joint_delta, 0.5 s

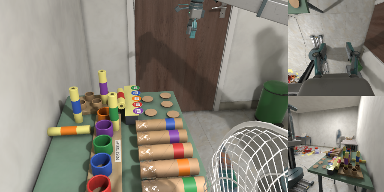R joints 37 102 175 177 3 -97 -36, 709 -477 248, 10 0 -100, 0 -100 0, 59. Torso joints 579. Base. Camera 1071 723 599, -8 -85 -51, -100 9 0

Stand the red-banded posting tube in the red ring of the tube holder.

R426492445445538587575500
